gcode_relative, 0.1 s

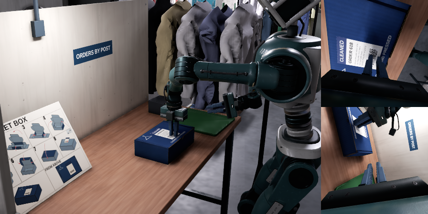R 346 -151 156, 95 17 -26, 27 -6 96, 12. L 470 20 87, 0 -1 -100, -98 19 0, 12. Base. Camera 69 1440 738, 29 -90 -34, -95 -31 1

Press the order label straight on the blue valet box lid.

T1 G91 G1 X0.4 Y0.2 Z0.1 A0.0 B0.0 C0.0 S52.0
T2 G91 G1 X-0.8 Y1.3 Z18.3 A0.0 B0.0 C0.0 S12.2
